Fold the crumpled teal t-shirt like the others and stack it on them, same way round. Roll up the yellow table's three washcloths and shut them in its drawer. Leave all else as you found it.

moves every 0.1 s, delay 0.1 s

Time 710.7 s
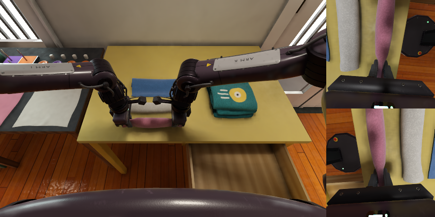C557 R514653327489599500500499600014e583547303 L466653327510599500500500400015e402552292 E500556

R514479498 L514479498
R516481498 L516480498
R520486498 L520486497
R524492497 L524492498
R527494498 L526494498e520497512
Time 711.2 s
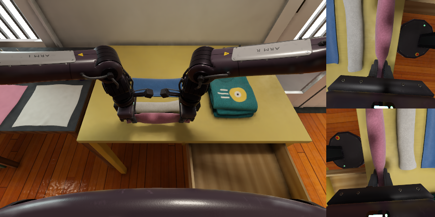C557 R521644327489599501500499600014e590542299 L474644326510599500500500400015e405549295 E500556

R527494498 L527494498e522496512
R526494497 L527493498
R524494497 L524494497
R515496498 L514497497
L504498499500500499500
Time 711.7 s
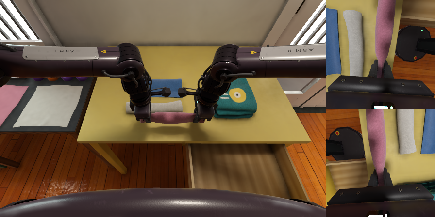C557 R536642326489599501500499600014e602541291 L489642325510600500500500400015e416549301 E500556

hold
L498500499
hold
hold
B499498500
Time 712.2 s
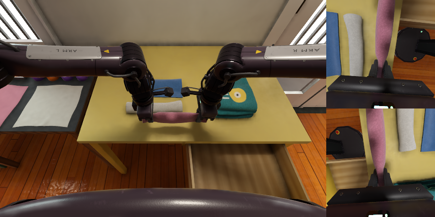C557 R537642326489599500500500600014e602541291 L489642325511599500500500400015e416549301 E500556

B494492500
B488483500
L502498497 B482474500
B476467501
B471460501
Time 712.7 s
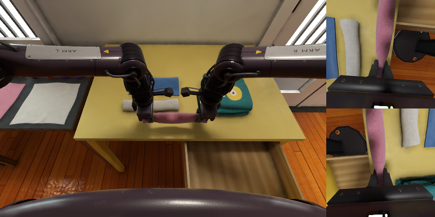C557 R537642325490599500500500600014e606541289 L490642325511599500500500400015e420549298 E500556

B468454500
B465450500
B463448501
B462447501
B463447500
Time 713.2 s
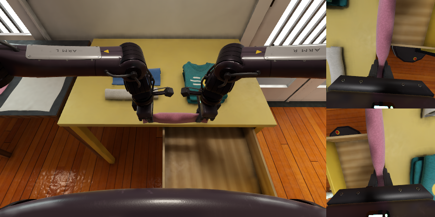C557 R537642325489599500500500600014e605541289 L489642325511599500500500400015e419549298 E500556

B464449500
B466452501
B469456501
B473462500
B478469500
